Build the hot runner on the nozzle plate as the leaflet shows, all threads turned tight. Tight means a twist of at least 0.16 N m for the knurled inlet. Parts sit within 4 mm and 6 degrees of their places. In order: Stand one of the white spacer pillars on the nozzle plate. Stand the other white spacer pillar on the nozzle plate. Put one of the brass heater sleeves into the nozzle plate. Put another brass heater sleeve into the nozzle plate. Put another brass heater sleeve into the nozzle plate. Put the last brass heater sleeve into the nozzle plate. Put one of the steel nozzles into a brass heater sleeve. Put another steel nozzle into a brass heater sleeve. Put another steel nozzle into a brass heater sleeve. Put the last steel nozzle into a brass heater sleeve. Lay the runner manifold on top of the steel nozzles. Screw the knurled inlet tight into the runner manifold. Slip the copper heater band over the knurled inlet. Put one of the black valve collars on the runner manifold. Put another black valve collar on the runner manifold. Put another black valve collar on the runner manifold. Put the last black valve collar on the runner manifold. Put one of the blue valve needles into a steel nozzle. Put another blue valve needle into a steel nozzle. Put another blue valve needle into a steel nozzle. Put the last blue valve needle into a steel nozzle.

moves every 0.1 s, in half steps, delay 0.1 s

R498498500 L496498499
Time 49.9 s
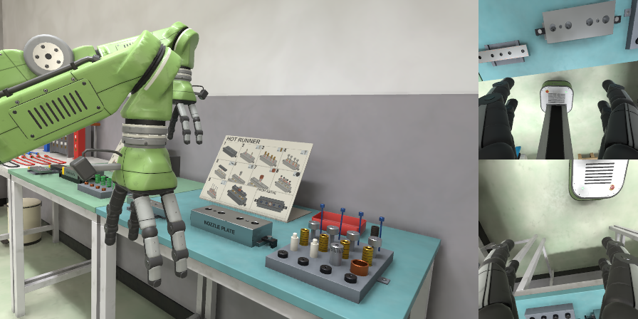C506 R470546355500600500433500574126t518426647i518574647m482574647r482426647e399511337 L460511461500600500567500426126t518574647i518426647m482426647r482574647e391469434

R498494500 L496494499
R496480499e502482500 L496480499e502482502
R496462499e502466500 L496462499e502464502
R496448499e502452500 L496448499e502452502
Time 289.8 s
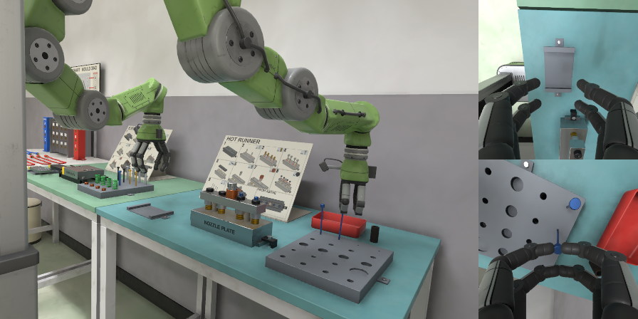C506 R578555451500600500526500597006t518489630i518511630m482506630r482496630e522485399 L429542510500600500563500578054t518535647i518465647m482465647r482535646e406497438

hold
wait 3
R498482498
R498460498
R498432498e500472502
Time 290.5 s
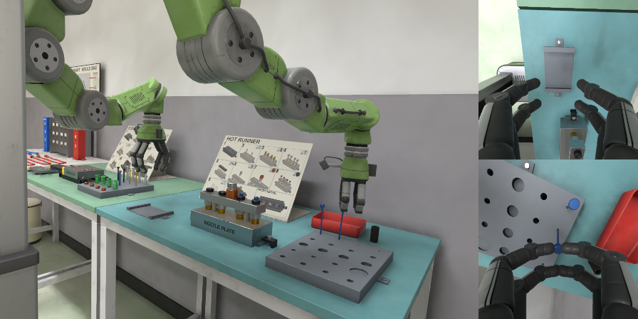C506 R578553451500600500526500597006t518489630i518511631m482506630r482496630e522484399 L429542510500600500563500578054t518535647i518465647m482465647r482535646e406497438

R496412499500498500500e502460502
R483402504500488500500
R464400509500472500500
R437400519498446500500
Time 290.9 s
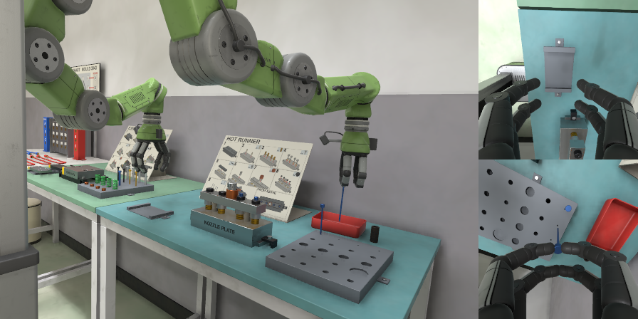C506 R576535452501600501520499598006t518489630i518511631m482506630r482496630e521478398 L429542510500600500563500578054t518535647i518465647m482465647r482535646e406497438

R411404528498426502500
R397424532498414502500e451454507
R392448535498408502500e447460505
R390474535498406502500
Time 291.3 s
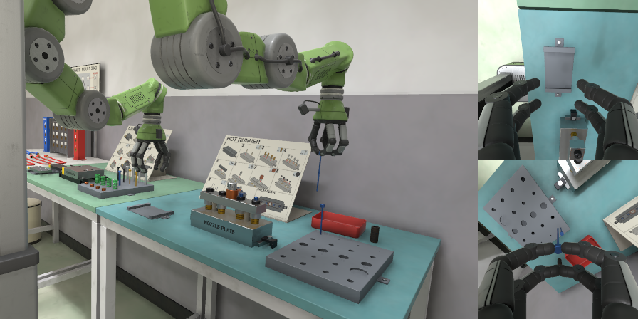C506 R558517458501600501466500594006t518489630i518511631m482506630r482496630e512470399 L429542510500600500563500578054t518535647i518465647m482465647r482535646e406497438

R390490535498408502500
R392500533500408502500
R394500533500408502500
R394500533500408502500e458504510
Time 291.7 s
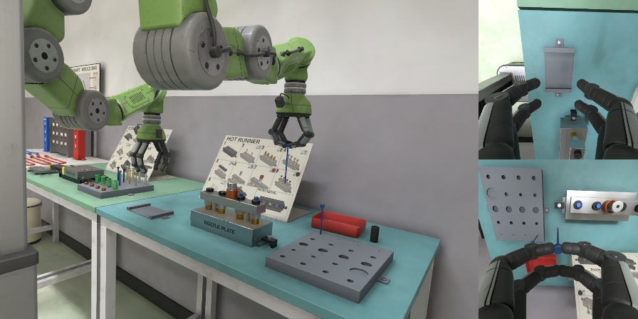C506 R535515466501600500414500551006t518489630i518511631m482506630r482496630e500467399 L429542510500600500563500578054t518535647i518465647m482465647r482535646e406497438

R395498531500410502500e462508513
R395498531500410500500e462504513
R394498533500410500500e463500517
R394500533500408502500e463498521
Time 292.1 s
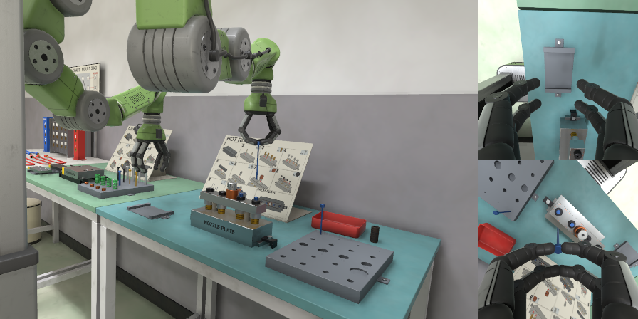C506 R513515474501600500401501486006t518489630i518511631m482506630r482496630e491468401 L429542510500600500563500578054t518535647i518465647m482465647r482535646e406497438

R397498532500410502500
R409498528502420502500
R426504522502436500500e473502518
R454522512500460500500
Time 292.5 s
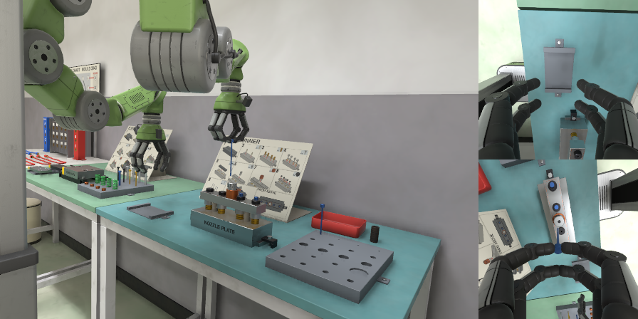C506 R492515481500600500427500431006t518489630i518511631m482506630r482496630e483466405 L428542510500600500563500578054t518535647i518465647m482465647r482535646e406497438

R479538503500482502500
R496546497502494502500
R503542496
R503524496
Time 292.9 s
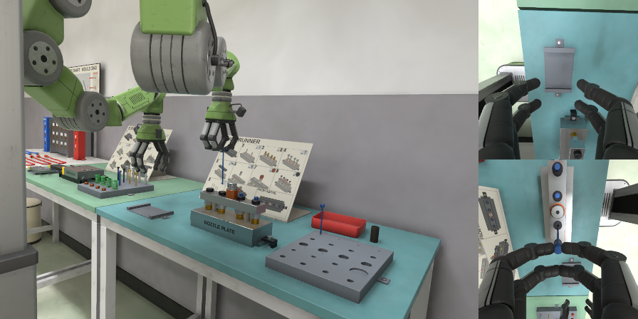C506 R487524482500600500438500422006t518489630i518511631m482506630r482496630e481470406 L429542510500600500563500578054t518535647i518465647m482465647r482535646e406498438

hold
hold
R499498496
hold
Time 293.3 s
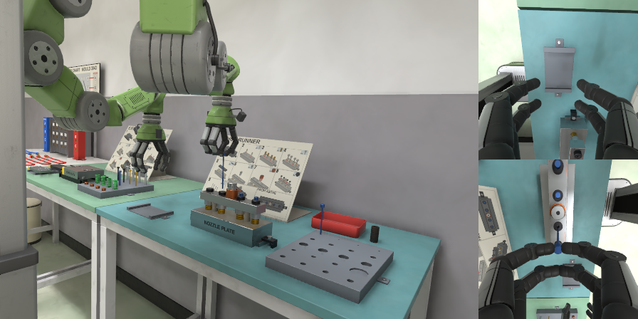C506 R487525482500600500438500422006t518489630i518511631m482506630r482496630e481473406 L429542510500600500563500578054t518535647i518465647m482465647r482535646e406498438

R501502496
R501510496
R501518496
R501520496
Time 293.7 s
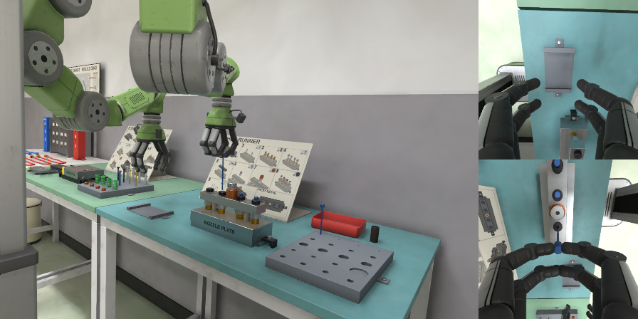C506 R487527482500600500438500422006t518489630i518511631m482506630r482496630e481473405 L429542510500600500563500578054t518535647i518465647m482465647r482535646e406498438

R503526496
R505536495
R505550495
R503560496
